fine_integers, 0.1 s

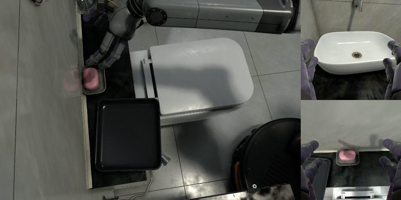R 262 -948 235, 50 -51 -70, -71 -70 0, 136, tips 22 -78 176, 22 77 176, -22 77 176, -22 -77 176. L 602 -46 403, 56 -82 -15, -83 -56 2, 151, tips 22 88 176, 22 -88 176, -22 -88 176, -22 88 176. Camera 511 -561 899, -28 -20 -94, -60 80 1
26190,-94841,23478,24388,-10230,10345,13583,2211,-7762,17615,2211,7741,17589,-2211,7741,17589,-2211,-7716,17627,60206,-4580,40255,17773,-9206,15162,15130,2211,8762,17588,2211,-8770,17584,-2211,-8770,17584,-2211,8770,17584

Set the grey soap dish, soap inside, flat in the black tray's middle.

26198,-94856,21052,24388,-10223,10349,13554,2211,-7721,17633,2211,7728,17636,-2211,7728,17636,-2211,-7716,17637,60215,-4597,37943,17766,-9202,15166,15130,2211,8762,17588,2211,-8770,17584,-2211,-8770,17584,-2211,8770,17584
